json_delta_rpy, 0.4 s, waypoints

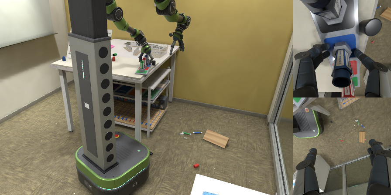R 601 -101 953, 0 0 -100, 100 0 0, 126, tips 0 -75 146, 12 74 147, -12 74 147. L 569 192 798, 0 0 -100, 29 -96 0, 61, tips 0 40 145, 12 -38 146, -12 -38 147. Base. Camera -867 -1128 1437, 66 60 -45, 68 -73 2

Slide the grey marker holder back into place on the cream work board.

{"right": {"position": {"x": 0.5, "y": -0.2, "z": -0.1}}, "left": {"position": {"x": 0.8, "y": -0.2, "z": 0.0}, "grip": 0.41, "thumb": {"thumb_x": 0.0, "thumb_y": -5.0, "thumb_z": 0.0}, "index": {"index_x": 0.0, "index_y": 5.0, "index_z": 0.0}, "middle": {"middle_x": 0.0, "middle_y": 5.0, "middle_z": 0.0}}, "base": {"forward": 0.1, "left": -0.2, "turn_left": 0.0}}
